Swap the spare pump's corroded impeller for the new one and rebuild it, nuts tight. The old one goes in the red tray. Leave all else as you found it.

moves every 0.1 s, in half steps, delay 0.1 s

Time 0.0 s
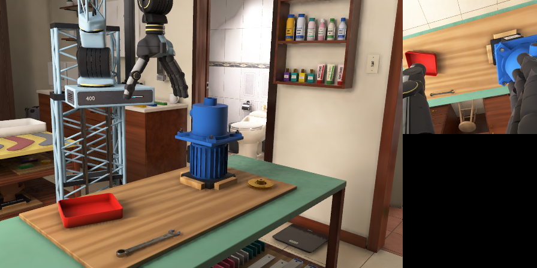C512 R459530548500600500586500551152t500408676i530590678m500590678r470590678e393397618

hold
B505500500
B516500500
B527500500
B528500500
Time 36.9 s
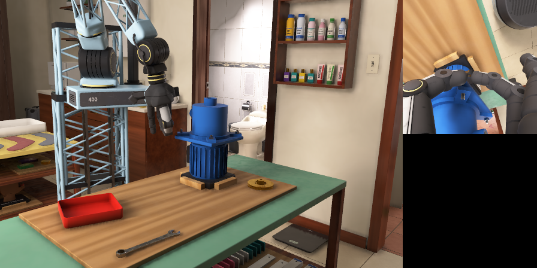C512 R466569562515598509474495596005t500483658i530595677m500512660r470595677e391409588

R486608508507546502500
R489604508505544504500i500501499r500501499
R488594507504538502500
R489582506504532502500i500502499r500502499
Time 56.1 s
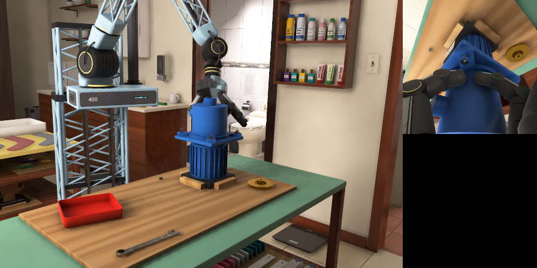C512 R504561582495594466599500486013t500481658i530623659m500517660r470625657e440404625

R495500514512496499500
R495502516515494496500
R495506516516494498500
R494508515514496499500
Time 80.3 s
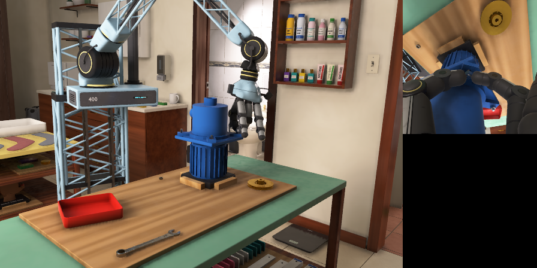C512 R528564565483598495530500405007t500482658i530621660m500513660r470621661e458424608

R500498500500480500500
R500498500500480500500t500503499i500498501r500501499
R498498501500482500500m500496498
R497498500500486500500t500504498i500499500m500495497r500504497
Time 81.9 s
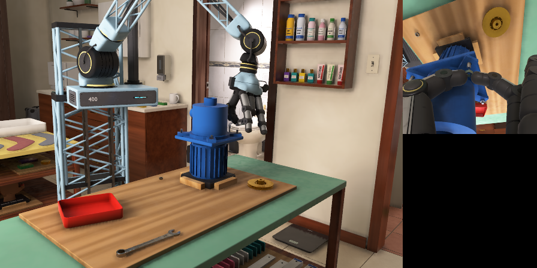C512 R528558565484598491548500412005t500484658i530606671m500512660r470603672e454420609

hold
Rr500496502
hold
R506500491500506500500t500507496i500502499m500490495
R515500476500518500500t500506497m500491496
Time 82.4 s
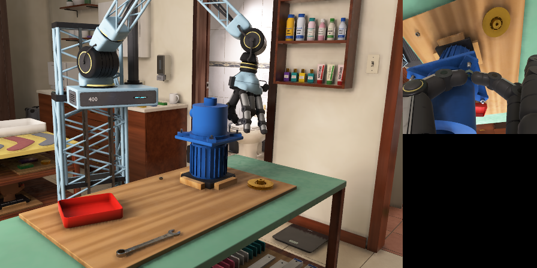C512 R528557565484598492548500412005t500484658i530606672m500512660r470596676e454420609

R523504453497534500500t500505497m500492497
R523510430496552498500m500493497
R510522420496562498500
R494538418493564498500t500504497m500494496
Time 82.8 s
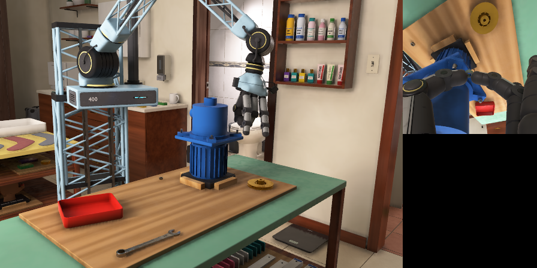C512 R532558556483598494526499403005t500484659i530607671m500512660r470594677e459426606

R479556428493564498500m500494497
R474574442494564499500i500501499r500501499
R470588450494564499500t500504498m500495497r500502499
R472594456493564500500e523558468
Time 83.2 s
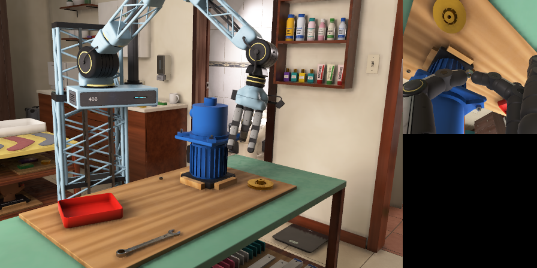C512 R529569541482598499479495402005t500484658i530607671m500512660r470594677e464436599

R473592457493564500500i500498501r500503499
R472592459494562502500
R477588462494558502500i500497502r500502499
R481580467494550502500i500497501
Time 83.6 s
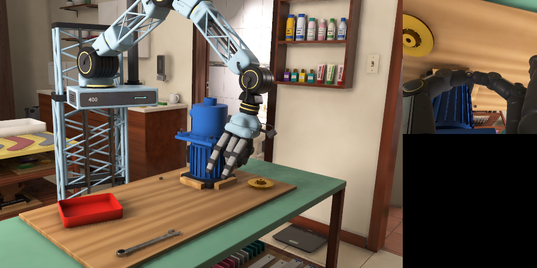C512 R523589532481598504438491422005t500484658i530607671m500512660r470598675e470449592

R484566475497538502500i500498501r500501499
R487552482498526501500
R493538490497514500500i500497501
R496526498
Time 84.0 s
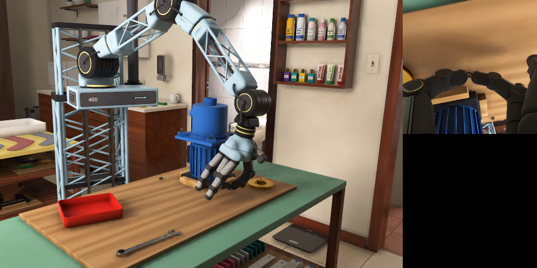C512 R520604527481598507418488444005t500484658i530604672m500512660r470599674e473461588

R498514501
R500506500500500500500
R500500500
hold
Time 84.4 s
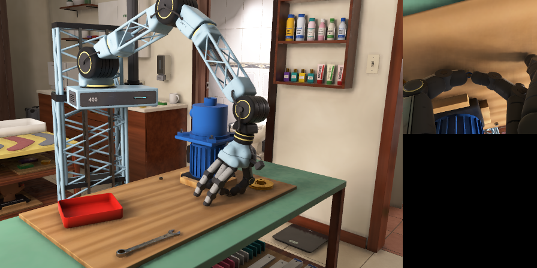C512 R519607526481598507417487446005t500484658i530601673m500512660r470599674e474463587

hold
Rt500502499m500497499
R500498500t500500499m500499500
R500496500t500499500m500501500
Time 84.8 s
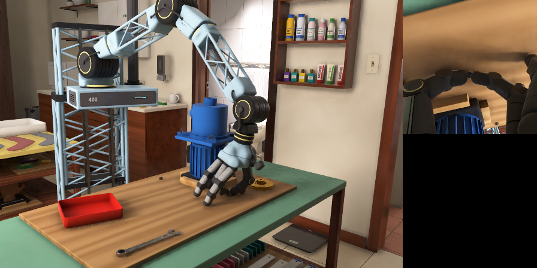C512 R519607526481598507417487446005t500484658i530601673m500512660r470599674e474463587

R500494500
R500488500t500498500m500502500
R497476500t500497500i500511494m500504500r500512494
R494450502503506500500i500515491r500516490
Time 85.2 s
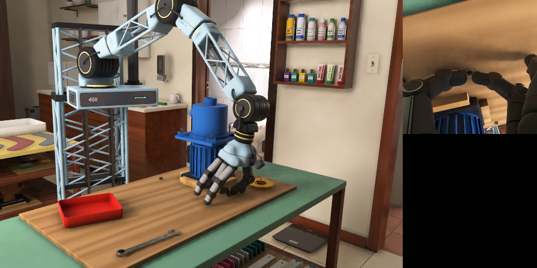C512 R519606526481598507417487446007t500483658i530601673m500513660r470599674e474462587

R488428504507510500500i500516489r500516490
R484410505509514498500i500514490r500514490
R479404506512518499500i500510492r500511491
R479400508512520499500i500507495r500508494
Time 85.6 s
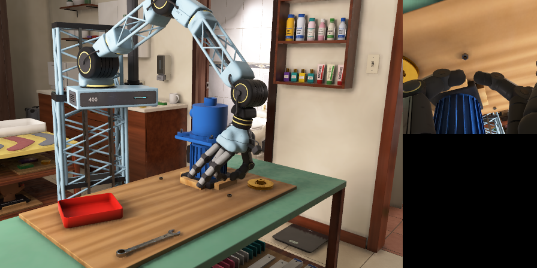C512 R517593527482598511413490451012t500481658i530617663m500517660r470616664e469453588

R477402510513520500500i500502498e456446498
R477402510513520500500i500503497
R477404510513520498500i500502498r500504496
R474418519513518498500
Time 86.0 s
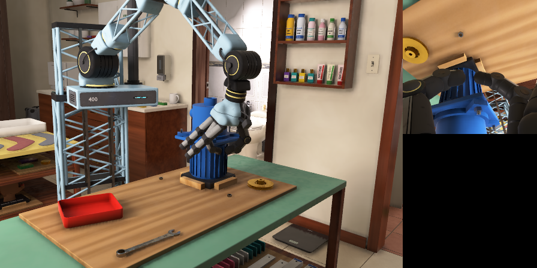C512 R513572529485597521407494464013t500480658i530623658m500517660r470622660e461441589

R469438533513518498500
R469468548513518498500r500505496
R467492557510518497500
R478502541507510500500r500504496
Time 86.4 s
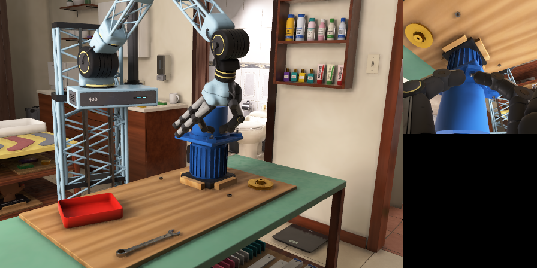C512 R507559536491595530403499477013t500480658i530625657m500517660r470622660e452431592

Rr500501499
hold
hold
R497512510
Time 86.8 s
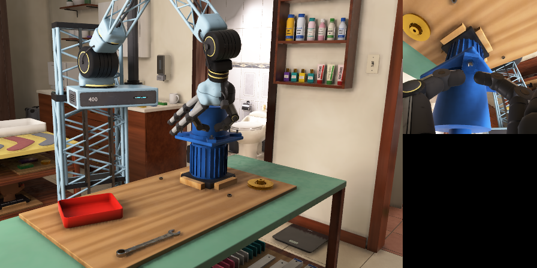C512 R504559541493594534402499481013t500480658i530625657m500517660r470625656e450428593

R498526517
R498526517502500499500
R498518511
R505512506
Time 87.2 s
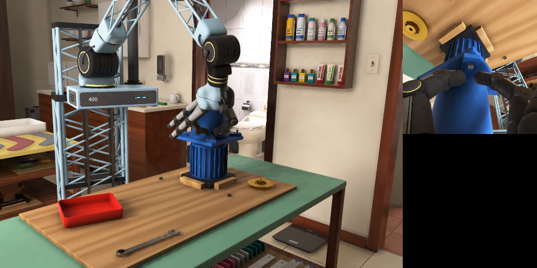C512 R504563544493594534402500481013t500480658i530625657m500517660r470625656e451429593

R512512506
R516508491
R511504474
R512502466
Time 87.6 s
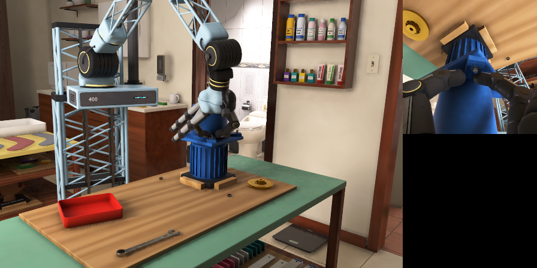C512 R506565544493594534402500481012t500480658i530625657m500516660r470625656e452430592

R514504462
R495506466
R472506483m500493498
R468504507m500495499
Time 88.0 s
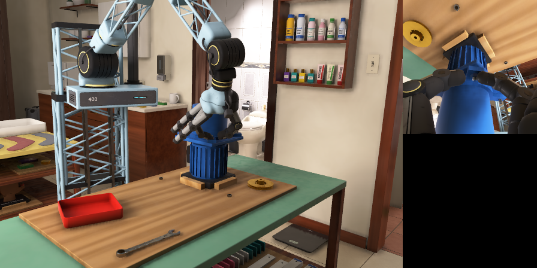C512 R507565538493594534402500481016t500480658i530625657m500520661r470625656e453433590

R476500525m500498500
R478502534t500504498m500500501
R479504536t500506498m500501500
R503502528t500505499m500502500
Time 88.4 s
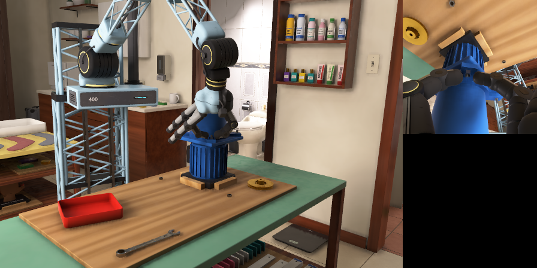C512 R503565541494594534402501481014t500478658i530625657m500515660r470625656e451430591

R531502515t500505499
R535502494t500503500
R522500476t500500501
R517500465t500499501i500499501m500493497r500499501
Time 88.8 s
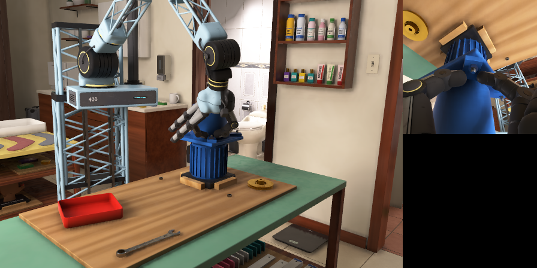C512 R505565544493594534402500481017t500483657i530625657m500523662r470625656e452430593

R515500464t500501499i500495504m500488494r500495504
R495500474t500503498i500493506m500483492r500493506
R474500485t500506497i500493506m500477489r500493506
R472500506t500507496i500492506m500477488r500492506
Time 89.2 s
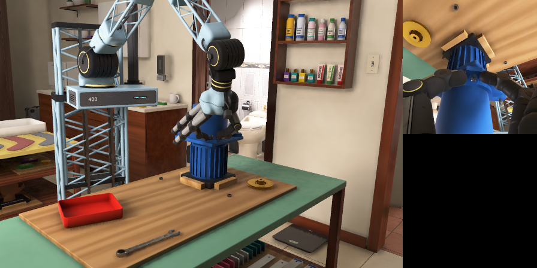C512 R506565538493594535402500481018t500483657i530621660m500525663r470621660e453434589

R480498523t500506497i500492506m500485492r500492506
R477500537t500507497i500492506m500493497r500492506
R479500538t500499501i500510492m500509506r500510492
R499504528m500511507
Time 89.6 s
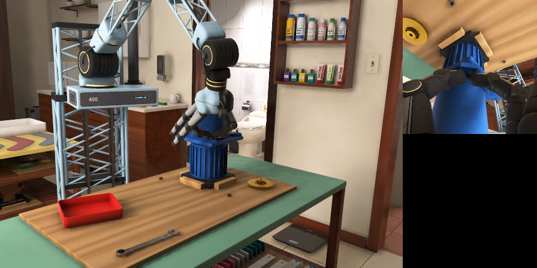C512 R503565541494594534402501481004t500481658i530612667m500509655r470613667e451430591

R526502511
R534500492t500498501i500505495m500504501
R523500478i500502498m500498499
R518500467t500498501m500493496
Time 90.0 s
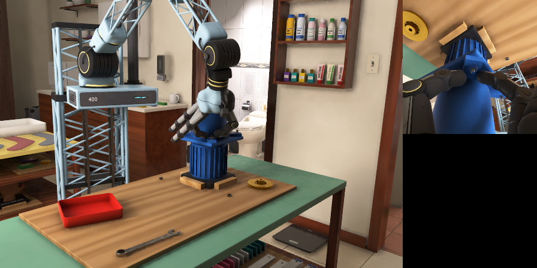C512 R505565544493594534402500481018t500482657i530623658m500524663r470624658e453430593

R515502464t500499500m500489495
R494502472499500498500m500486494
R472500483m500483493
R469500505m500483492e477482500
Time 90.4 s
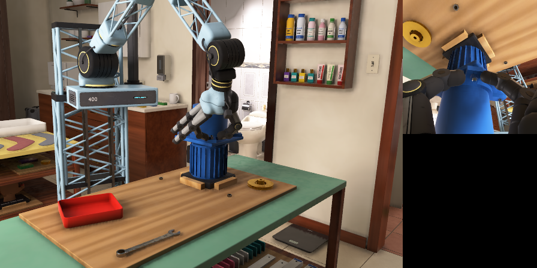C512 R506565538493594534402500481022t500480658i530625657m500526663r470624657e453434590

R478500524t500503499m500487493
R481502534m500488494
R481502534t500507498m500501501
R505500526t500506499m500506504
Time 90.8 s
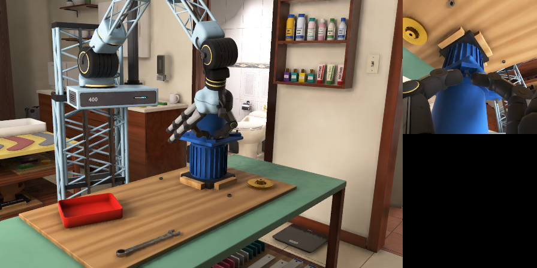C512 R502565541494594534402501481009t500478658i530625657m500510656r470624657e450430591

R531500512m500508504
R535500494t500501500
R521500474t500499500
R511498464
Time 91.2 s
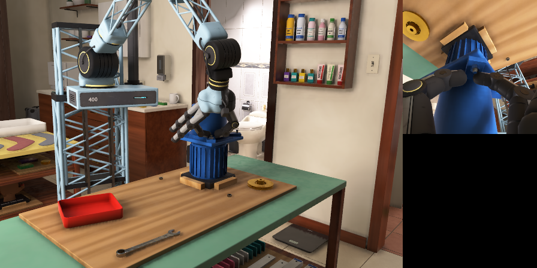C512 R506565544493594534402500481010t500483657i530625657m500516660r470624657e452430593

R513502460t500498500
R494504472m500494498
R470502487m500493498
R466500508
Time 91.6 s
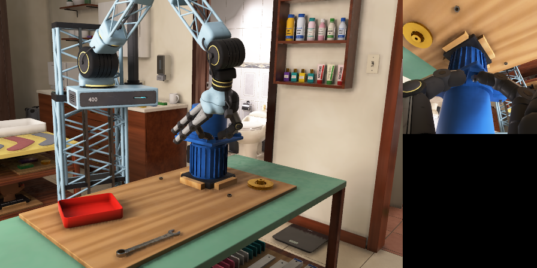C512 R507565537493594534402500481015t500481657i530625657m500520661r470624657e453434589

R478498524m500499500
R482500536
R483500535t500503500
R503502525t500504499m500501500
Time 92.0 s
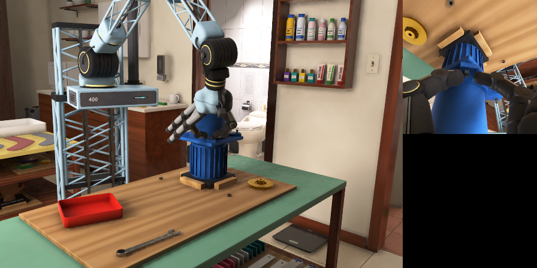C512 R502565541494594534402501481015t500478658i530625657m500516660r470624657e450429591

R532502513t500504499
R536500495t500502500
R522500476t500500501
R511500464t500499500
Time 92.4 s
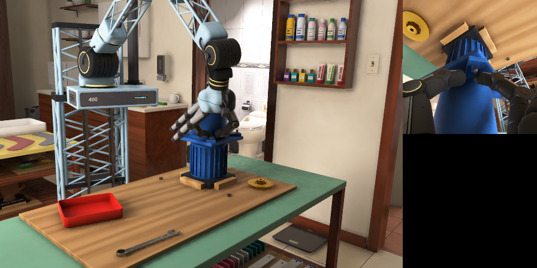C512 R506565544494594534402500481012t500482658i530625657m500517660r470624657e452430593

R512502459
R494504472m500494498
R470502487m500492498
R464498509
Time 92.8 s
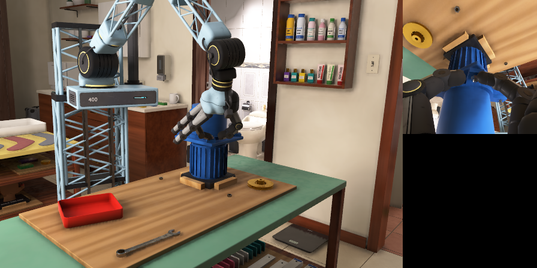C512 R507565537493594534402500481016t500481658i530625657m500520661r470624657e453434590

R478496524m500499500
R483500535
R481500534t500503499
R485494526t500504499
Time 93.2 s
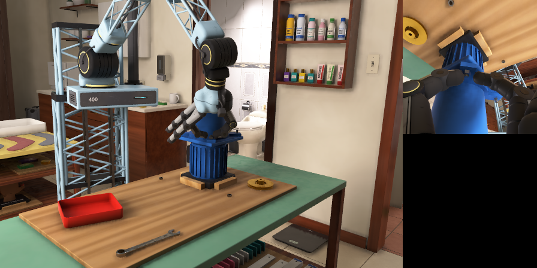C512 R503564541494594534402501481014t500478658i530625657m500516660r470624657e451429592

R496488518t500504499m500501500
R504488509t500502500
hold
R500500500t500499500
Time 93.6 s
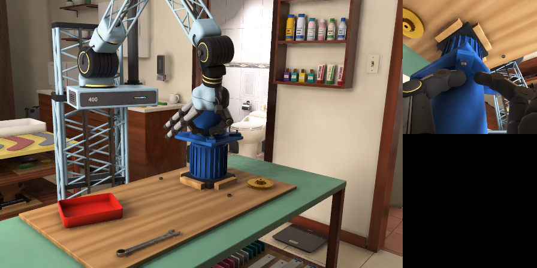C512 R501563545494594534402500481012t500481657i530625657m500517660r470624657e449426594

hold
R503500500
R517506500
R532512496
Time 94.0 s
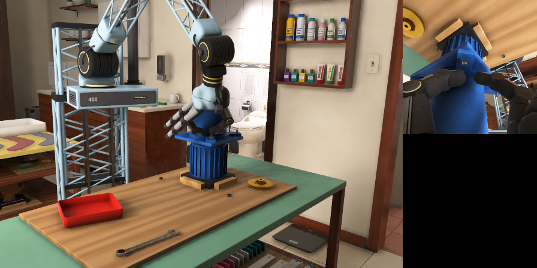C512 R501563545494594534402500481013t500481658i530625657m500517660r470624657e449427594

R529510486
R517504472
R512500466
R513502463
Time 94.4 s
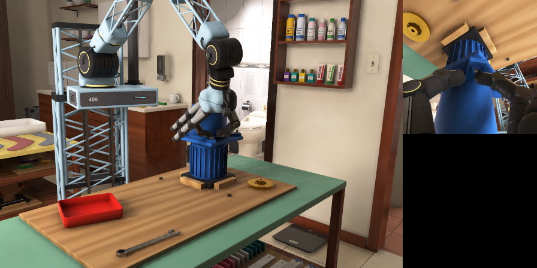C512 R506564543493594534402500481015t500481658i530625657m500519661r470624657e453431592

R494504472m500494498
R470500487m500492497
R465496506
R478498524498500501500m500499500
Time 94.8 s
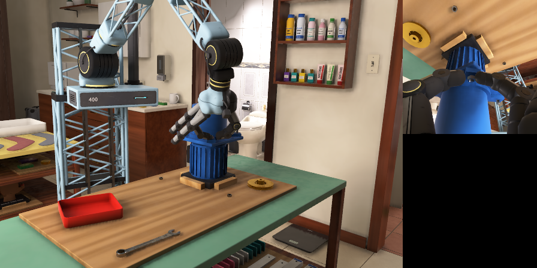C512 R505565537493594534402500481013t500480657i530625657m500517660r470624657e452433590

R482502536t500503499m500501501
R483502535t500504499e487480512
R503502525t500505499e496492505
R531502512t500504499e512508503
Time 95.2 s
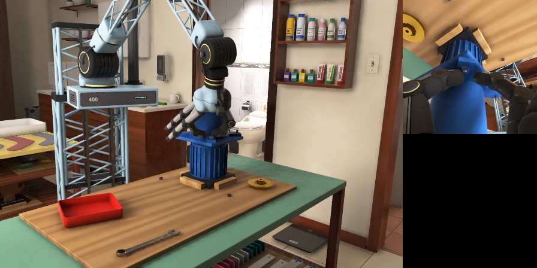C512 R501564543493594533402500481014t500479658i530625657m500516660r470624657e450428593

R536500495t500502500
R520500477t500499500
R511498464t500499500
R511500462m500498499
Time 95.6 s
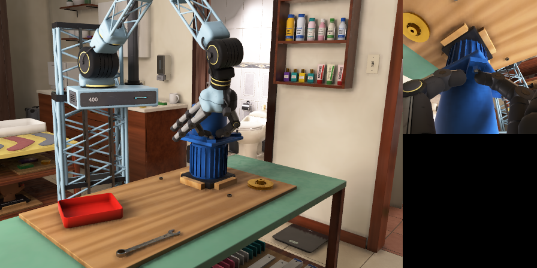C512 R506564543493594534402499481014t500482658i530625657m500519661r470624657e452431592

R494504472m500495498
R469502488m500494497
R464498509
R478498524m500499500
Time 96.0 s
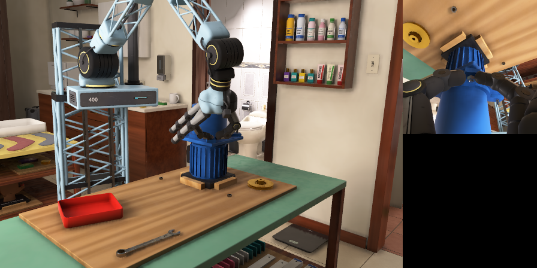C512 R504565537493594534402499481013t500481658i530625657m500517660r470624657e452433590

R482502536m500500501
R483502535t500504499m500501501
R503502525t500505498
R530502513t500505499
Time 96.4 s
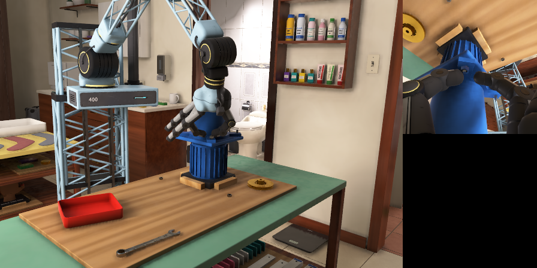C512 R501564543493594533402500481015t500478658i530625657m500517660r470624657e450428593

R536500495t500502500
R520500477t500500501
R512500466
R511500462t500499500m500498499
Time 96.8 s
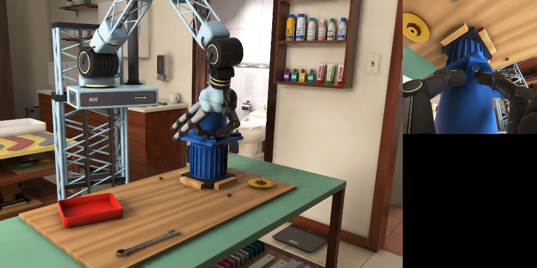C512 R506564543493594534402499481013t500482658i530625657m500519661r470624657e453431592

R494504472m500495498
R470502487m500494497
R464498509
R478496524m500499500
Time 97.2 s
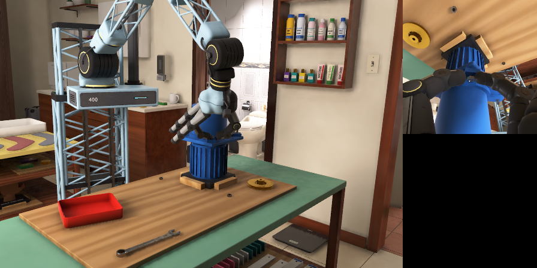C512 R505565537493594534402499481012t500481658i530625657m500517660r470624657e452433590

R482500536m500500501
R482502536m500501501
R503504528t500505498
R530502513t500505498
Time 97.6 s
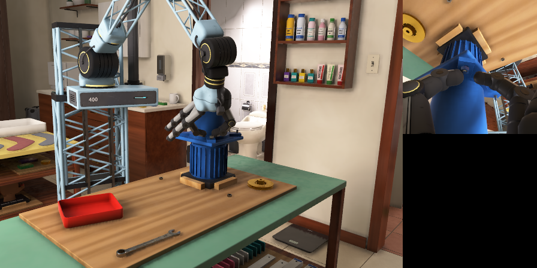C512 R501564543493594533402500481015t500478659i530625657m500517660r470624657e450428593

R537500493t500502499
R522500476
R512500466t500499501
R510502463
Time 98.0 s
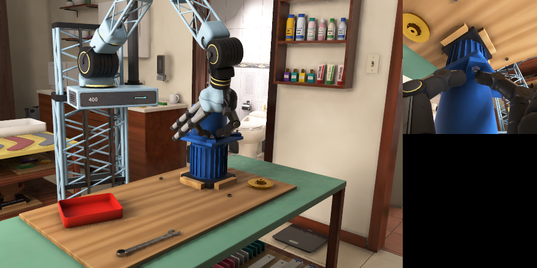C512 R506564543493594534402499481014t500482657i530625657m500519661r470624657e453431593

R492504473m500495498
R469502488m500493497
R466496508m500496498
R478498524m500499500
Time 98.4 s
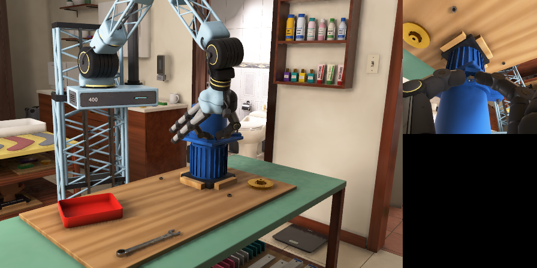C512 R504564537493594534402499481013t500481658i530625657m500517660r470624657e452433590

R482502536t500503498m500501501
R482502536t500504498
R502502526t500505498
R530502513t500505498
